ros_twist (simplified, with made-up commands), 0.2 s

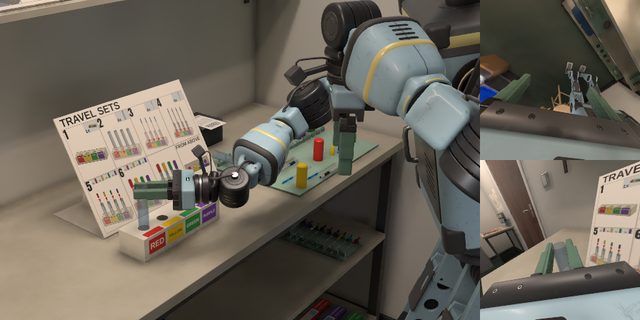R 683 27 152, 99 14 -1, 14 -99 -1, 24. L 280 324 381, 0 0 -100, 0 -100 0, 110. Base. Camera 385 1348 807, 5 -92 -40, -100 -6 1

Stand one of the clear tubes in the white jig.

right_twist: {linear: {x: 0.002, y: 0.001, z: -0.015}, angular: {x: 0.00, y: 0.00, z: 0.00}}
right_gripper: {position: 0.020}
left_twist: {linear: {x: 0.000, y: 0.000, z: 0.000}, angular: {x: 0.00, y: 0.00, z: 0.00}}
left_gripper: {position: 0.110}
cmd_vel: {linear: {x: 0.000, y: 0.000}, angular: {z: 0.00}}
